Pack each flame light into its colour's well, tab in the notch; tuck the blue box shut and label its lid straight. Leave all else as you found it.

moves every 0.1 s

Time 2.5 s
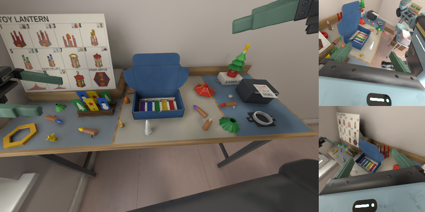C547 R548510320435540565569495572110e636544273 L440541297589538524529492405110e375576234

hold
B503499494
B510497479
B518494461
B523491449
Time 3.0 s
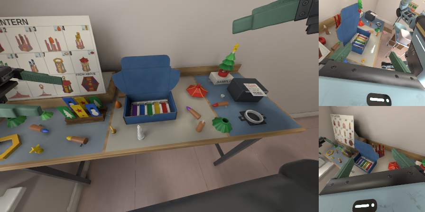C547 R548510320435540565569495572110e634544275 L440541297589538524529492405110e374576230

B524491448
B521493456
B513496472
hold
hold
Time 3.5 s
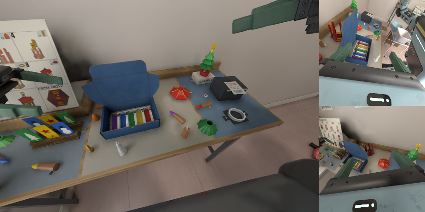C547 R548511320435540565569495572110e636544273 L440541297589538524529492405110e375576234

hold
hold
hold
hold
hold
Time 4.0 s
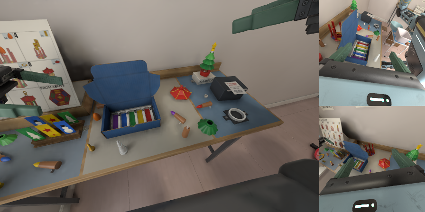C547 R548510320435540565569495572110e636544273 L440541297589538524529492405110e375576234

R501508502496505500460 L492507496501498510460
R503518506490511500460 L483515491501496521460
R505528509485518500460 L470525482501496531460
R506536512481525500463 L460535475501498537463
R507540513480529500500 L459541470500505531500
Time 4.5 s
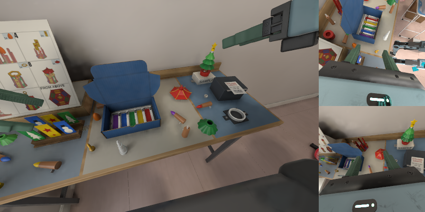C547 R550525325457557570588511546058e633543277 L426554288560575528532510406057e367566225

R507541513482531501500 L465544468497514520500
R507540512483532502500 L473548468493520509500
R507540511484533502500e484494516 L481548469492521501500e495495464
R507539511486534502500e488486512 L488537477493516498500e496493473
R507538509487534502500e489485511 L493523486495510498500
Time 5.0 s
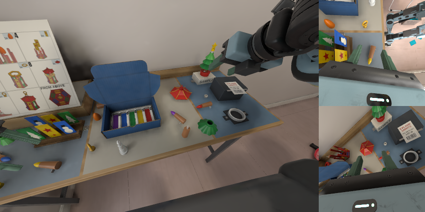C547 R554547331497577564596520481056e624541287 L415577273556583501499502400056e363563206

R507538509487534502500e487487512 L497513493497505498500
R507539509488534502500e484487512 L499506497499502499500
R506539508489535500500e481488514
R506539508489535499500e480488514
R506538507490534498500e479487513
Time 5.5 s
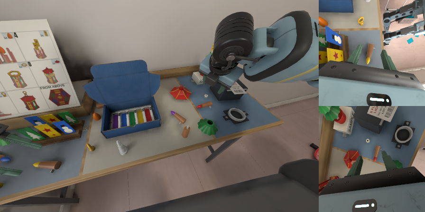C547 R558568335531588536563510423056e615534294 L414579272557582498496500400056e363563204

R505536506492532496500e478489513
R504527505494525496500e479491511
R502518503496516497500e486492507
R501509501499508499500e493493503 L500500500
R501505500499503500500e497497502
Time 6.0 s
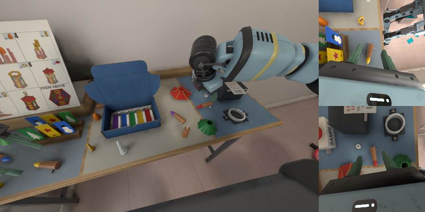C547 R560580337545588516533500406056e606529298 L414580272557582498496500400056e364563204

R500500501500501500500e500497499
hold
R500500500500500500500
hold
L500501500500500500486
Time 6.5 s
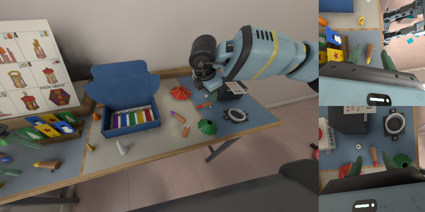C547 R560579338545588515532500405056e606528298 L414579272557582498496500400056e363563204

L499506500
L498513500
L497521500
L496526500500501500500
L497525499
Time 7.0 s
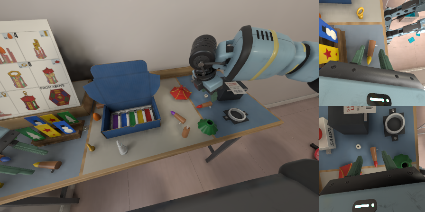C547 R560579338545588515532500405056e606528298 L413589272558582497495500400042e364565202

L499520500
L500514500
L500508500500500500473
L500504500
hold
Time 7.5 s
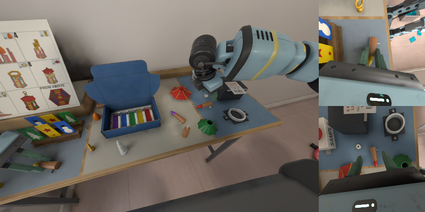C547 R560579338545588515532500405056e606528298 L412595272558582497495500400019e365568200

hold
L500499500
L500493500500500500496
L500485501500499501500
L504474504500493501500
L511466509499486502500
